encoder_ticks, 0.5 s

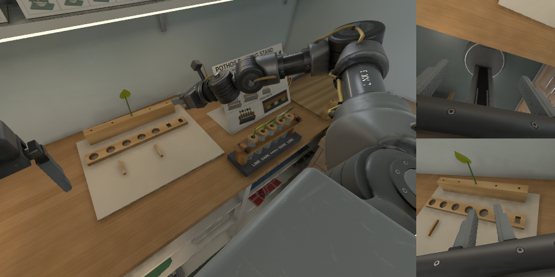R joints 104 66 -122 114 -12 -25 -79, 634 -350 1101, 82 28 -50, 33 -94 1, 26. L joints 145 11 -113 121 -51 41 -157, 380 75 1243, 0 0 -100, 0 -100 0, 110. Torso joints 814. Base. Head -40 46. Camera 112 -52 1511, 53 -45 -72, -64 -77 0
3233,2796,655,3343,1915,1769,1153,26,3703,2178,760,3429,1473,2510,264,110,814,0,0,2048,1593,2572

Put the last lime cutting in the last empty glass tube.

3134,2567,683,3118,1981,1749,1213,26,3701,2178,760,3429,1473,2509,265,110,815,0,0,2048,1593,2572
